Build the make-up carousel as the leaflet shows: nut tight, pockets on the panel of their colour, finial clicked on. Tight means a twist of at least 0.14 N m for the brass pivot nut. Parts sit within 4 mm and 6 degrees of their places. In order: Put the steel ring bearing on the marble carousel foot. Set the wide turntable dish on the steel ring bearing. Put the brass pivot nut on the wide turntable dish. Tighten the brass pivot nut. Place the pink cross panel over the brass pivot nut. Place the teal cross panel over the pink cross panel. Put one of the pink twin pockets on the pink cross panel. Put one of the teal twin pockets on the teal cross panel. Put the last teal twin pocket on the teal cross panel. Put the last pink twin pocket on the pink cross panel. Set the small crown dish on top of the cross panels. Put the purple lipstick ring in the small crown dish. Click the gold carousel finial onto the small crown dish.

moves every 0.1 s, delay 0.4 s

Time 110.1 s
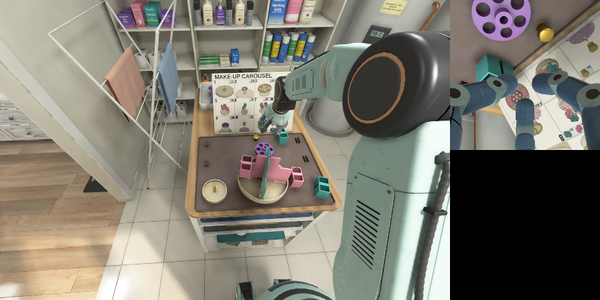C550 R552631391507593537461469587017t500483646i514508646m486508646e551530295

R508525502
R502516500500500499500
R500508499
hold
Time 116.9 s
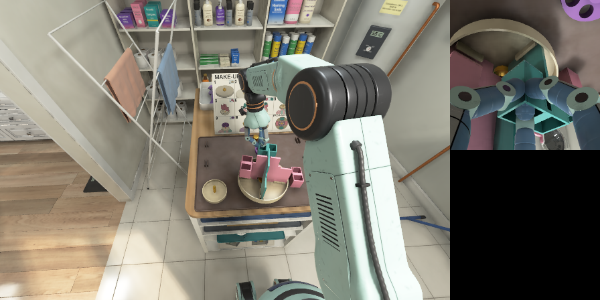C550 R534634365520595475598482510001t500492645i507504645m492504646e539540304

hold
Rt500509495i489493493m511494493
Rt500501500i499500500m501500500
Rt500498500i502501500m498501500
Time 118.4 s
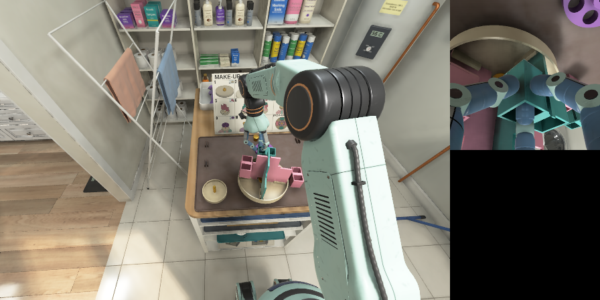C550 R534635365520595475598482510014t500485646i513507646m487508646e539539303

R539493491528485506500
R538501487528480505500
R535506485523476501500
R533508485516474496500
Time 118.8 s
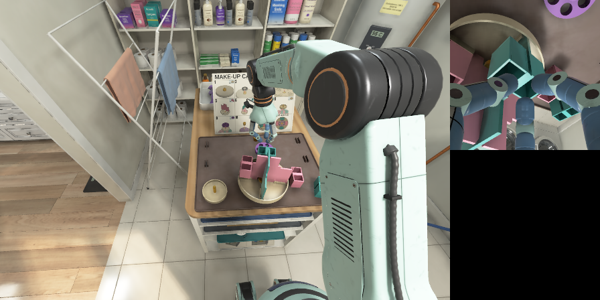C550 R541622366516598494598485514016t500484647i514508646m487508646e546524287

R532511485510472492500
R532514483504469488500
R531515481500467485500
R529516480497466484500
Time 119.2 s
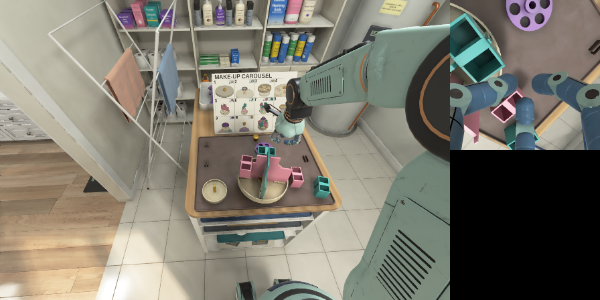C550 R557623361506594534590481538016t500484647i514508646m486508646e553513268

R528516478494468483500
R527518476487470482500
R525520473481475481500
R525522469475480480500
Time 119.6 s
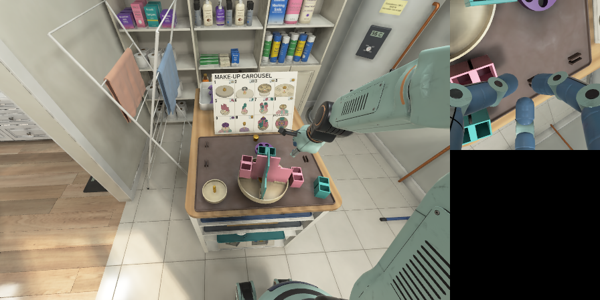C550 R571629354503591541558465573016t500484647i514508646m487508646e556512266

R524522467475485482500
R520519468480492486500
R513518472487497491500
R506517484494499495500
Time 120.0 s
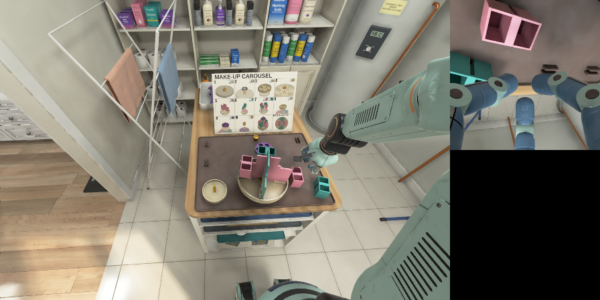C550 R581636344511595528518470594016t500484647i514508646m487508646e558513268

R502515493
R501508498
hold
hold
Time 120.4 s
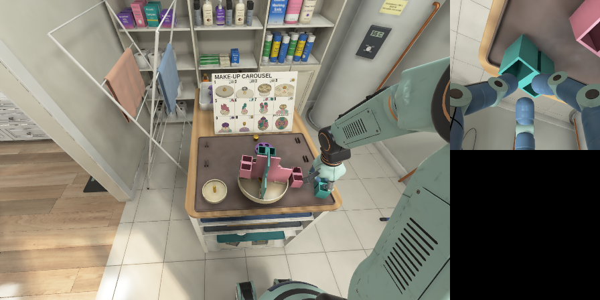C550 R591646328528596502500498600016t500484647i514508646m487508646e559517276

R499507501
R498514502
R499516502
R500514501
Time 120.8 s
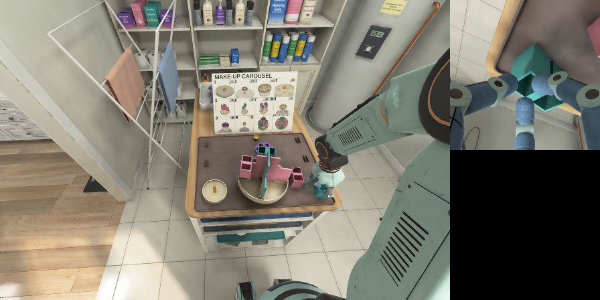C550 R591649327529596502500498600016t500484647i514508646m487508646e560518278

R500512500
R500509500
R500505500
hold
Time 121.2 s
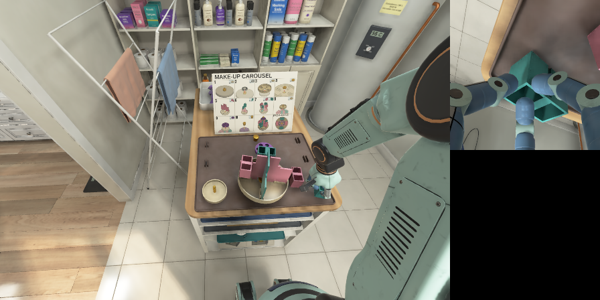C550 R591654328530596501500499600016t500484647i514508646m487508646e561521283

hold
Rt500506499i496498500m504498500
hold
Rt500505500m504498500
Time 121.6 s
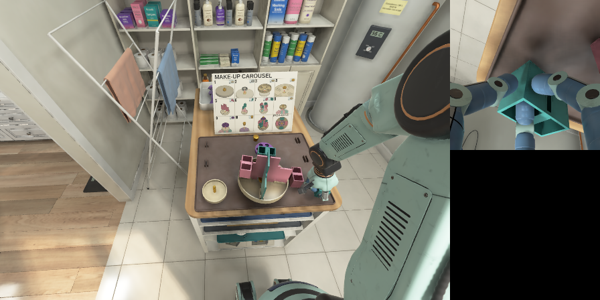C550 R590658328530596501500499600016t500484647i514508646m487508646e561522285

Rt500504500i496498500m504497500
Rt500504500i496498500m504497500
Rt500503500i496498500m501500500
Rt500501499i499499499m502499498
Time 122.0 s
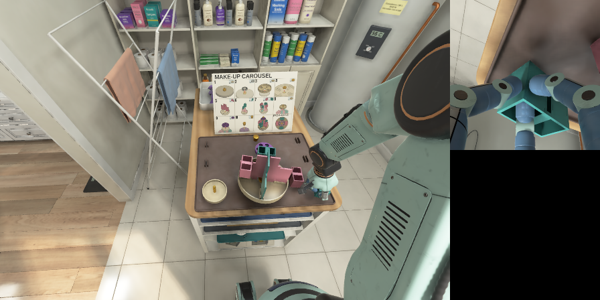C550 R590657328530596502500498600007t500489646i511506646m489506647e561522285

Rt500508496i490494494m511494493
Rt500515491i482490487m520488486
Rt500519488i477487482m525486482
Ri478487483m523486483
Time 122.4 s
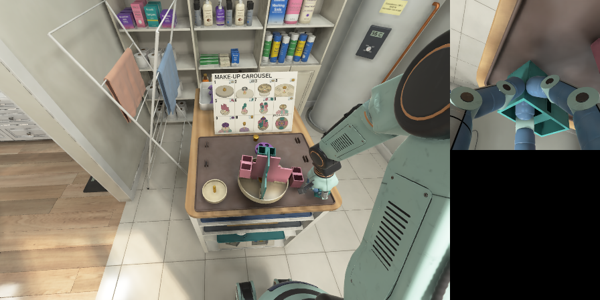C550 R590657328530596502500498600004t500491647i509505647m490506647e561522285

Rt500517489i479488484
hold
hold
R499490497
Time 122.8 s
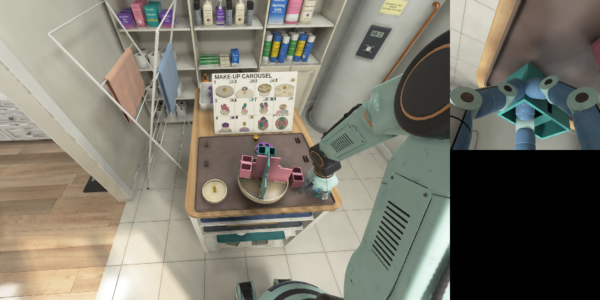C550 R590658328530596502500498600000t500493646i507504645m492505646e561522285

R495478492500498500500
R485470481499493501500
R476467472497487503500
R471467473496476504500
R470467478496467505500
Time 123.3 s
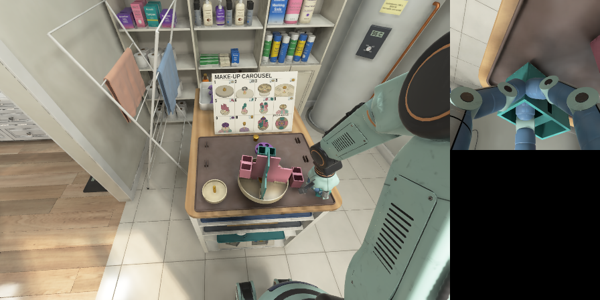C550 R590653326529596502498498600000t500493645i507504645m492505646e560519280

R474472484496463506500
R477475489497461506500
R478478493498461504500
R478479495499462503500
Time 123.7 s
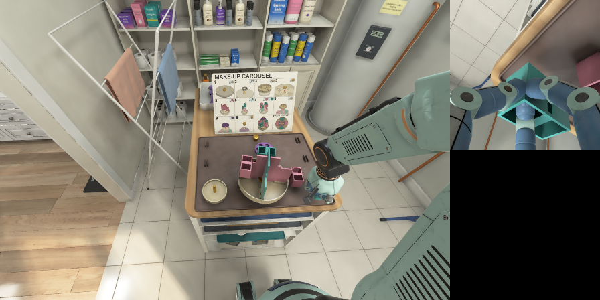C550 R578639316523597507465502594000t500493645i507504645m492505646e554510258

R477478496500462503500
R474477497502461503500
R468475500503462502500
R462474504504464501500
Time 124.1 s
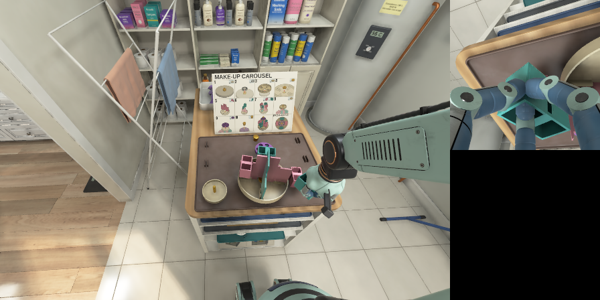C550 R568628312511598514419501559000t500493645i507504645m492505646e552507241

R460482511504474501500
R461492516503484501500
R474505513501492501500
R488514508
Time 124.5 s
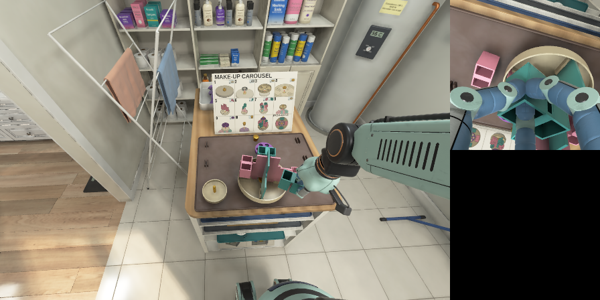C550 R554618312498598520400497506000t500493645i507504645m492505646e551506228

R496511504
R499504501
R500500500i478489484m522485483
hold
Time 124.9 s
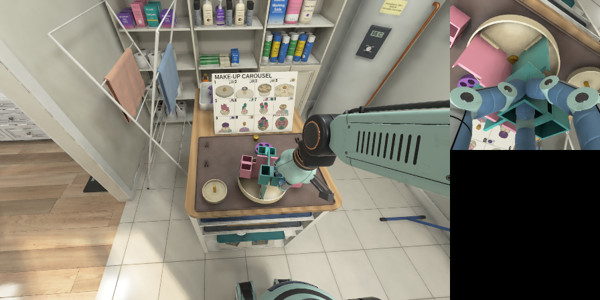C550 R542619317495597522401497490000t500493645i507504645m492505646e554506233

hold
R501502502
R501504503
R501506502
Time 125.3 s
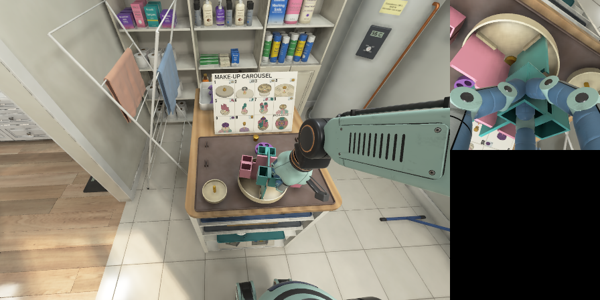C550 R542620317494597522401496490000t500493645i507504645m492505646e553506234

R500508500
R500513499
R500517500
R500520500
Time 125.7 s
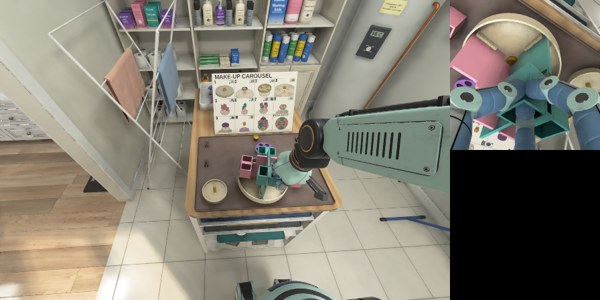C550 R542621318494597522401496490000t500493645i507504645m492505646e553506236

R500520500
R500520499
R500519499501501500500
R500513500
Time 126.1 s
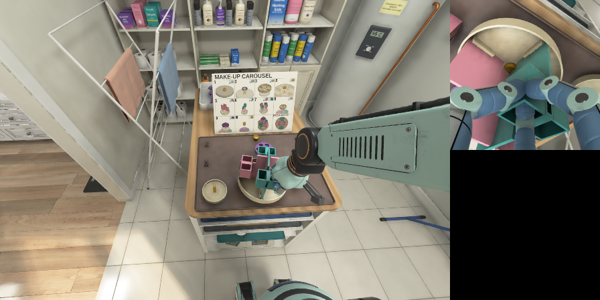C550 R542628318494597522401496490000t500493645i507504645m492505646e553507242

R500507500500500500500
R500503500
hold
hold
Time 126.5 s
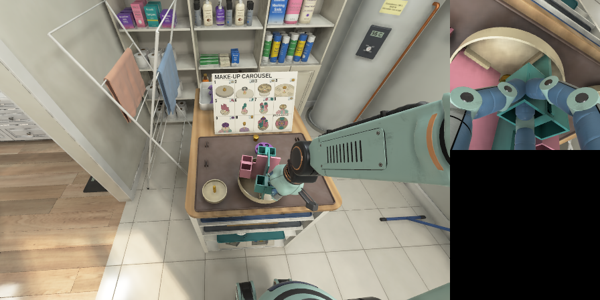C550 R542636318494597523400496491000t500493645i507504645m492505646e552508249

Rt500509495i489494493m512492492
Rt500499500i499500500m501500500
Rt500498500i502501500m498501500
Rt500496500i503502500m497502500
Rt500494500i505503500m495503500
Rt500493500i506504500m495503500
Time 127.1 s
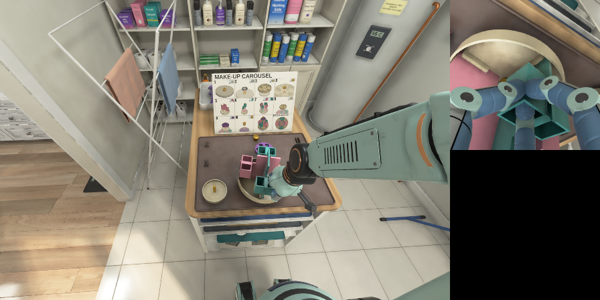C550 R542637318494597523400496491000t500493646i507504645m492505646e552508249

Ri504502500
Ri502501500
R500494500t500500501i501500501
R500484500
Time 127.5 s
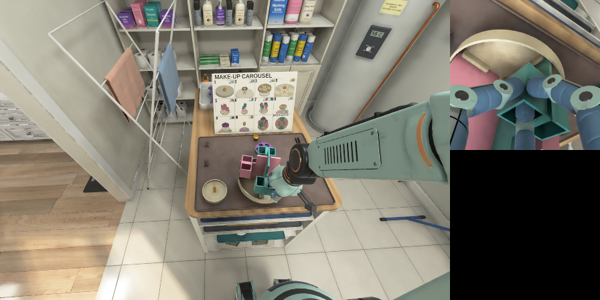C550 R542637318494597523400496491010t500487646i511506646m488507646e552508249

R506475497500500499500
R516472492501500498500
R529480492502499497500m501500500
R541497496502499494500
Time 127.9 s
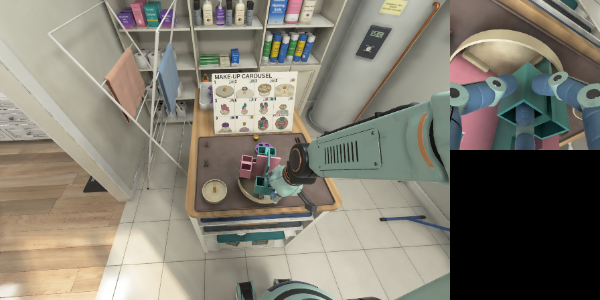C550 R542635318494597523400496491017t500483646i514508646m485509646e552507246

R546512504502498493500
R546521512501497494500
R541525519499496498500
R535526525497495504500
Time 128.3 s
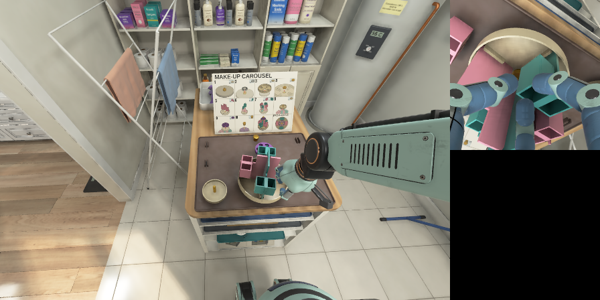C550 R551625316497597525400500490017t500484647i514508647m485509646e552506236

R528523526495495509500
R521519524493496512500
R514516523493497513500
R511516526494498512500
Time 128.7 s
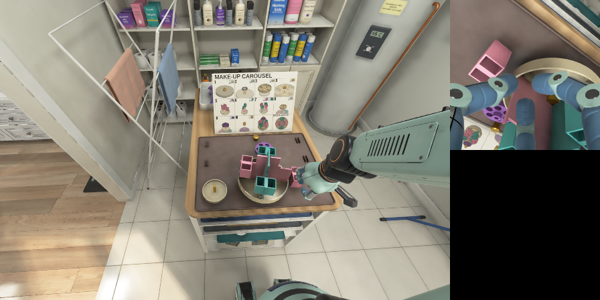C550 R570634322499597525401503485017t500484647i514508647m486509646e555509254

R507517523495499509500
R503518514
R501514505500500501500
R500506501
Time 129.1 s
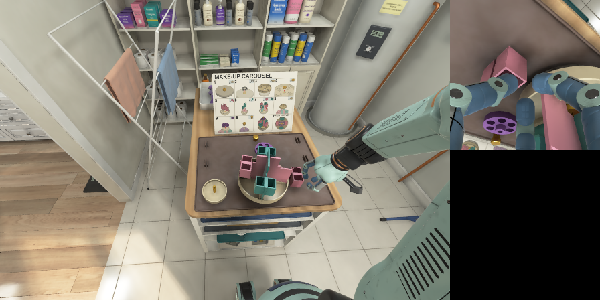C550 R577642332480597514404483480017t500484647i514508647m486509646e566517275

hold
hold
R498507500
R496514501
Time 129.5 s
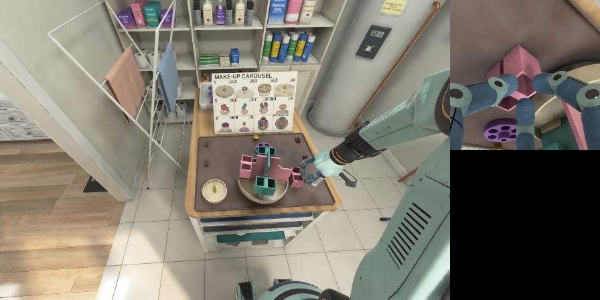C550 R578649337474596511405476480017t500484647i514508647m486509646e569521282

R497517501
R499515501
R500512500
R500509500
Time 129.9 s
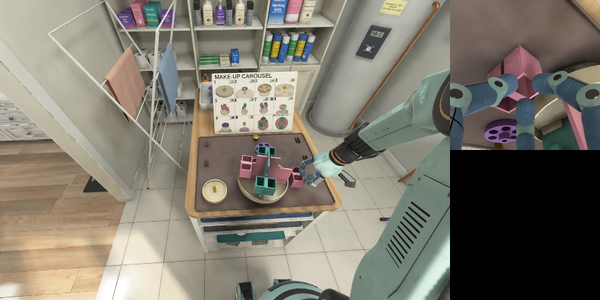C550 R578651338474596511405476480017t500484647i514508647m486509646e570523284

R500505499
hold
R500500500
Rt500506500i495498500m504497500
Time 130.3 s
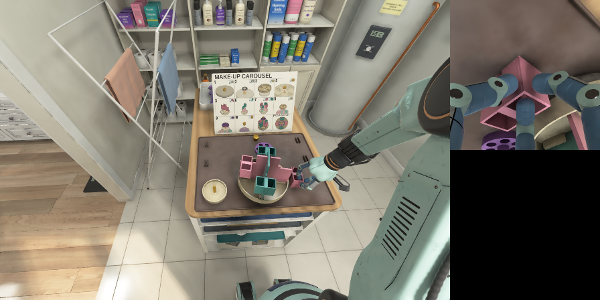C550 R577657338474596511405476480017t500484647i514508647m486509646e571525287

hold
Rt500506500i495497500
Rt500506500i495497500m504497500
Rt500506500i495497500m504498500
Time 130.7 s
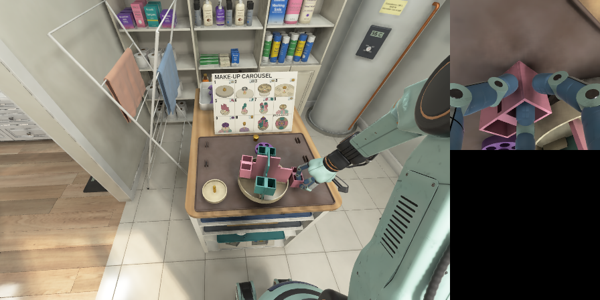C550 R577658338474596511405476480015t500485647i514508647m486508646e571526287

Rt500501499i497498499m500499500
Rt500508495i490494493m509495494
Rt500515490i482489486m518489487
Rt500520488i477486482m524486482
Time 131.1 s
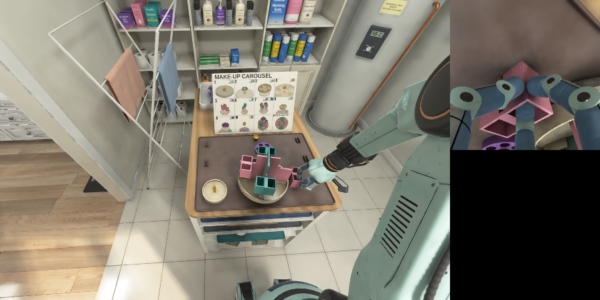C550 R577658338474596511405477480004t500491648i509505648m490506647e571526287

Ri478487483
Rt500518489
hold
Ri479487484
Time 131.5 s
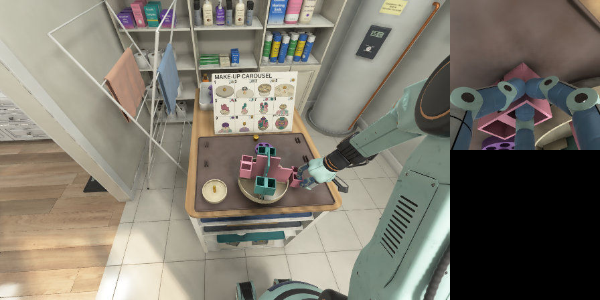C550 R577658338474596511405477480000t500493646i507504646m491505646e571526287

R500498500
R501489498
R502480494
R505475480
R508472466
R508469460
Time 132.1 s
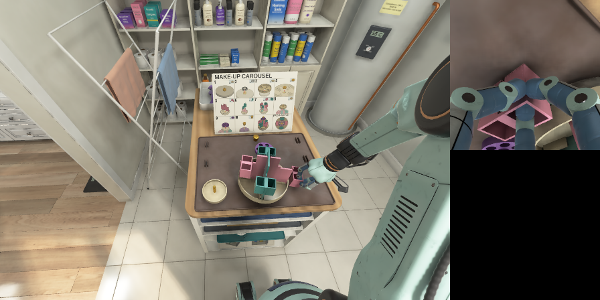C550 R577657338474596511405476480000t500493646i506504646m492505646e571524286

R504467461
R498463465499501499500
R492459471
R483457484500501499500
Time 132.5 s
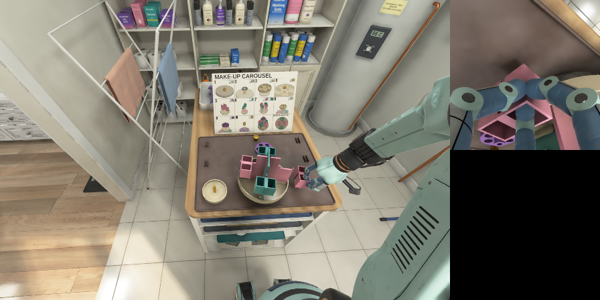C550 R580645327474596512405477480000t500493646i506504646m492505646e567516271

R475458498500501499500
R469466515499501499500
R467477528
R470490534500500500500
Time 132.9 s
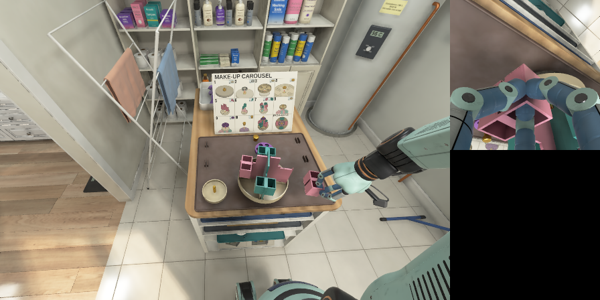C550 R578628314475596512404478481000t500493646i506504646m492505646e556508251

R475501533
R484510523
R492515513
R498511505
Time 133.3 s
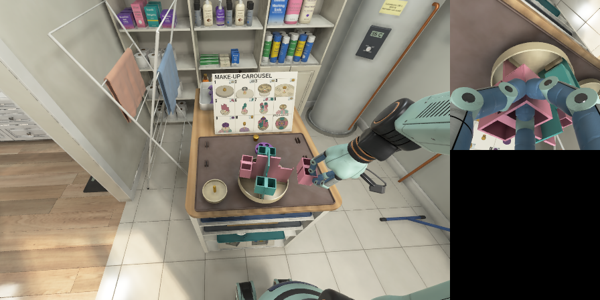C550 R565615321478597512404480483000t500493646i506504646m492505646e553507247

hold
hold
hold
R498501501500501498500
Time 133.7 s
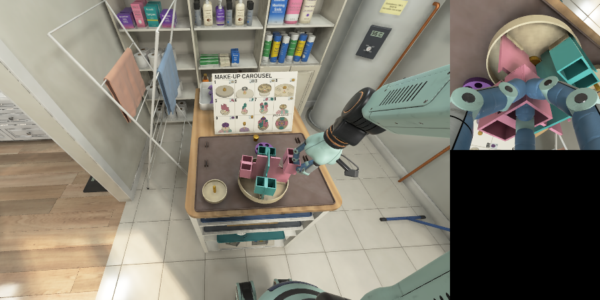C550 R559620329478597512404480482000t500493646i506504646m492505646e554509254

R497502502500501495500
R498505502500500496500
R500508501
R501513500
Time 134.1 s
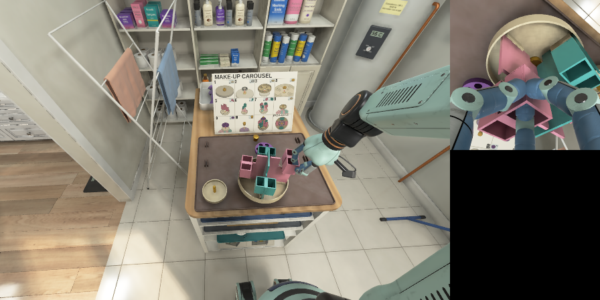C550 R559620329478597512403480483000t500493646i506504646m492505646e554509253

R500517500500501500500
R499520499
R500520499
R500520500
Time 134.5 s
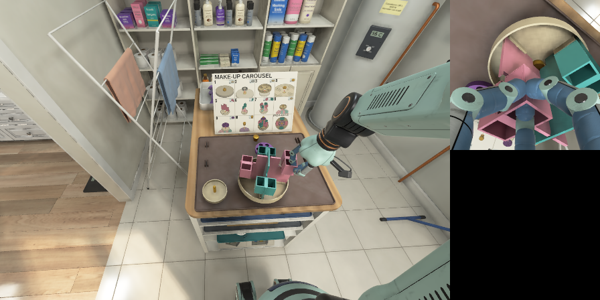C550 R559623330482598512403485483000t500493646i506504646m492505646e555509255

R500519500
R500514499
R500507500
R500503500
